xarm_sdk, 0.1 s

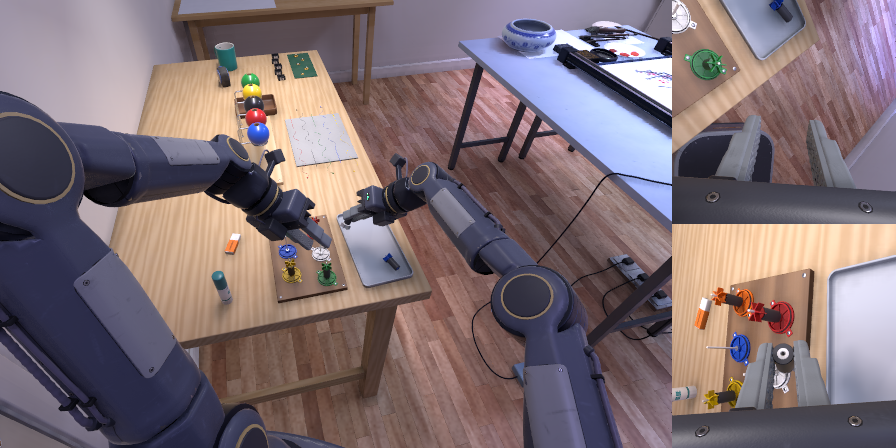R 610 272 104, -2 73 -69, 61 -53 -58, 15. L 427 265 206, 28 -53 -80, 1 -83 55, 36. Camera 45 37 723, 62 30 -73, 44 -90 0
right.set_servo_cartesian([609.7, 271.6, 103.8, -139.6, -25.7, 29.0])
right.set_gripper_position(114)
left.set_servo_cartesian([426.9, 265.3, 206.2, 145.5, -13.2, 9.6])
left.set_gripper_position(280)

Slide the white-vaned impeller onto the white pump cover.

right.set_servo_cartesian([595.1, 266.2, 115.2, -132.5, -18.7, 24.8])
right.set_gripper_position(0)
left.set_servo_cartesian([434.8, 266.4, 217.3, 138.6, -15.2, 17.3])
